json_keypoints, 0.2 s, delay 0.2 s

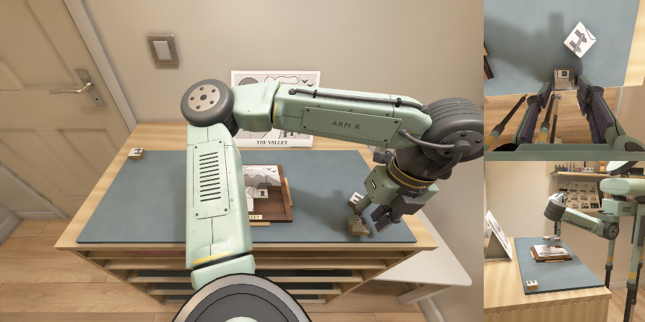R 452 -285 69, 0 1 -100, -9 -100 -1, 46. Base. Head 0 45. Camera 237 0 467, 71 0 -70, 0 -100 0
{"arm": {"points": [451.9, -286.1, 188.6, 454.9, -252.5, 68.8, 448.8, -318.4, 68.5]}, "base": [0.0, 0.0, 0.000], "head": [-0.001, 0.781]}

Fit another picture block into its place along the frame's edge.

{"arm": {"points": [452.2, -285.9, 174.4, 455.1, -252.7, 54.5, 449.0, -318.6, 54.3]}, "head": [-0.002, 0.783]}
